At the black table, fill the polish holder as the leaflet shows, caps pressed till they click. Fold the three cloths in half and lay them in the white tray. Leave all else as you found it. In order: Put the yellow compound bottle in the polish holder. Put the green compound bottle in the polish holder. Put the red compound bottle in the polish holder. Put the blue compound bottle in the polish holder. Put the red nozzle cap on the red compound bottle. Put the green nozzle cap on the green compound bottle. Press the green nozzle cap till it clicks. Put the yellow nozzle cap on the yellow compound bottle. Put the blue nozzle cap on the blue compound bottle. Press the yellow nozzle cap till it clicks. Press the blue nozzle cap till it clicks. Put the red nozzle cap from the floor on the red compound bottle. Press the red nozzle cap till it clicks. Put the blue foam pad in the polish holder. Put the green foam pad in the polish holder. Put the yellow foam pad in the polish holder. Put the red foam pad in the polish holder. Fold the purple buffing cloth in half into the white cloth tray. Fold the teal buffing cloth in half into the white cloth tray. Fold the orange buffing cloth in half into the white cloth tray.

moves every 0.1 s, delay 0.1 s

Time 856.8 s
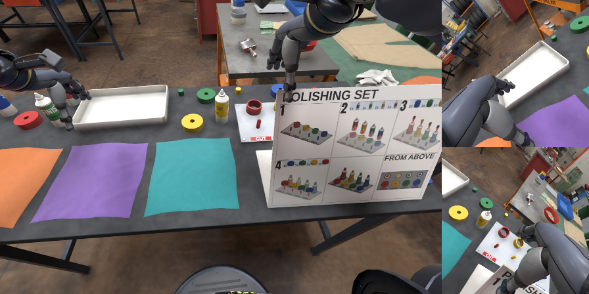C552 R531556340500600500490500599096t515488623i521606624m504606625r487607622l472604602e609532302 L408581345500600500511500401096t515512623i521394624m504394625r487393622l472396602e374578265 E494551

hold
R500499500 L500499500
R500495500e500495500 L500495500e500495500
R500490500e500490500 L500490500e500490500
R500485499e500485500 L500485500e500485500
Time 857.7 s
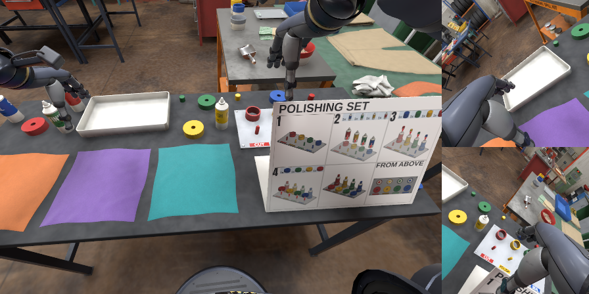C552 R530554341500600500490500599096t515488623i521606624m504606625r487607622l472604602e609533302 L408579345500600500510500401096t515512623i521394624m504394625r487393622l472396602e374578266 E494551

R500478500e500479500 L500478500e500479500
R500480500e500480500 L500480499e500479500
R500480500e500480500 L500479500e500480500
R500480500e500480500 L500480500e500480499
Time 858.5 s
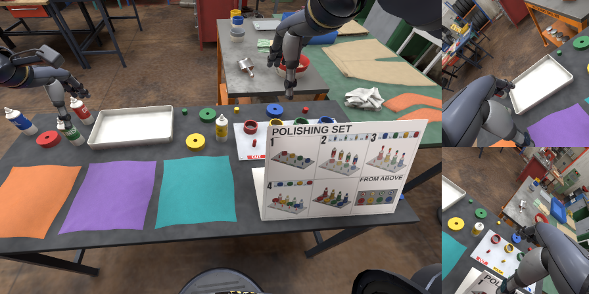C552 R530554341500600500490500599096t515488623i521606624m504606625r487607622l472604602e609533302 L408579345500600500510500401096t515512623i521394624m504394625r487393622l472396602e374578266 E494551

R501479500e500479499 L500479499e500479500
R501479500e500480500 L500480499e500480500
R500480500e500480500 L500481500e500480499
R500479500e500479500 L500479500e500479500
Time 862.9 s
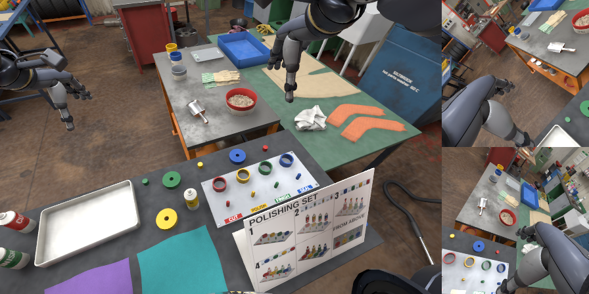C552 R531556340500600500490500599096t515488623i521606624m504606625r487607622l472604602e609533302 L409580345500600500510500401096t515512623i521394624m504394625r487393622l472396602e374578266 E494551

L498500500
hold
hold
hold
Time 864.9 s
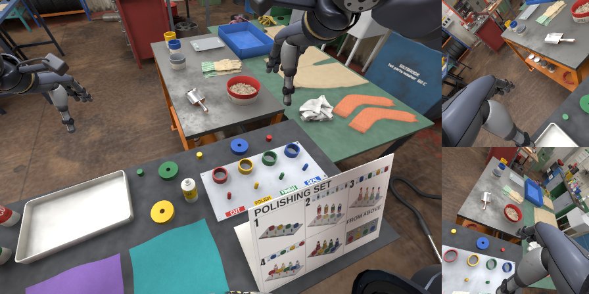C552 R531557340500600500490500599096t515488623i521606624m504606625r487607622l472604602e609532302 L408582345500600500510500401096t515512623i521394624m504394625r487393622l472396602e374578264 E494551

hold
hold
hold
hold
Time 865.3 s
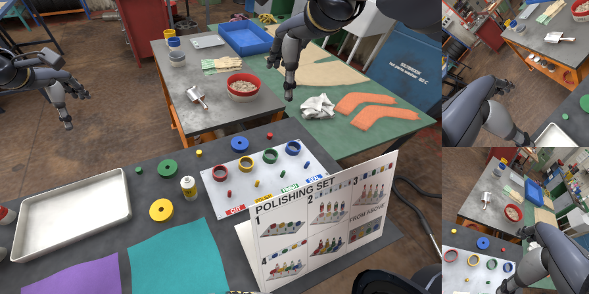C552 R530555340500600500490500599096t515488623i521606624m504606625r487607622l472604602e609532302 L408580345500600500511500401096t515512623i521394624m504394625r487393622l472396602e374577265 E494551

hold
Lr500501500
Li501500500m501500500r500518501l500505503
Li502500500r500547490l503533506
Li502500500m502500500r502562461l507560489
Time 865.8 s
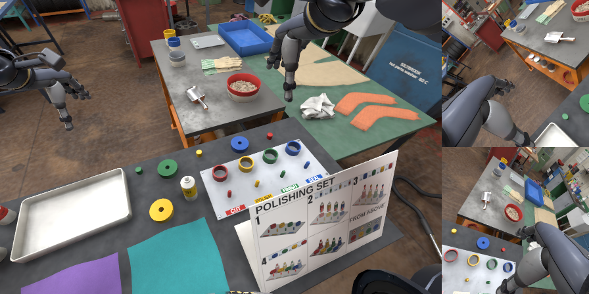C552 R530555340500600500490500599096t515488623i521606624m504606625r487607622l472604602e609532302 L408580345500600500510500401096t515512623i521394624m504394625r488398622l472397603e374577265 E494551

Lr503543450l507557460
Lr502517459l502528455
Lr501502481l501505470
Ll501499492
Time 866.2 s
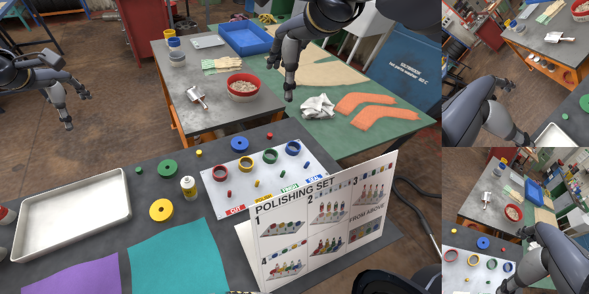C552 R530555340500600500490500599096t515488623i521606624m504606625r487607622l472604602e609532302 L408580345500600500510500401096t515512623i523394624m506394625r490459574l478463571e374577265 E494551

R501500500 L501500500t500497501i501506501m500503500r500500497l501500496
R507501498500501500500 L504502499500501500500t500489501i501515501m500512500
R514501495500503500500 L509505497500502500500t500489501i500514501m500512500
R523501491500504500500 L515508495500504500500t500487500i500510500m500512500
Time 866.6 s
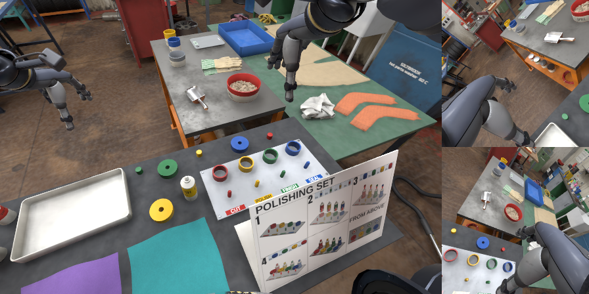C552 R532555340500600500490500600096t515488623i521606624m504606625r487607622l472604602e610533301 L409581345500600500510500400093t515508624i524402626m506398625r490460566l479461560e374578265 E494551

R530501489500505500500 L520509493500505500500t500496500m500505500
R537501487500507500500 L523511492500506500500t500495500m500505500
R540501486500507500500 L525513492500506500500t500495500i500501500m500502500
R541501485500507500500 L526513491500506500500t500486500i499505500m500506500r500500498l500499498
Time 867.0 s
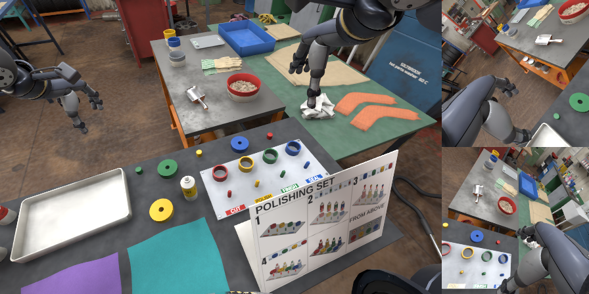C552 R544556336500600500498500600096t515488623i521606624m504606625r487607622l472604602e619535293 L417585342500600500503500400072t515497624i524412626m506409625r490460566l479461560e375580265 E494551

R541501486500508500500 L526514491500507500500t500497500i500501500m500502500r499500500l500500499
R541501486500508500500 L526514492500507500500t500502500i500499500r500500501l500500501
R541502485499507499500 L526513492500506500500r500500501l500500501
R541502485499507499500 L526514491500506500500
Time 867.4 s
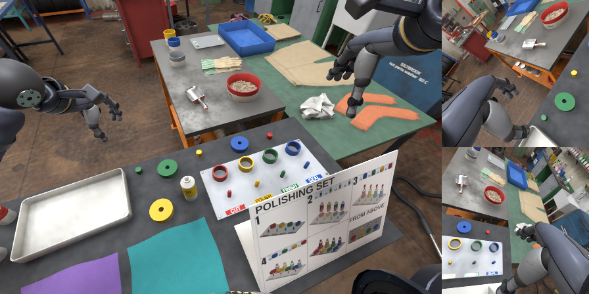C552 R562556330499600500510500600096t515488623i521606624m504606625r487607622l472604602e629540278 L428591339500600500493500400062t515491625i524414626m506413625r490460566l479461559e377584266 E494551

R541502486500508500500 L525514491500507500500
R541502486500508500500 L525514491500507500500t500501500
R541501485500508500500 L526513491500507500500
R541501485500507499500 L526513492500507500500
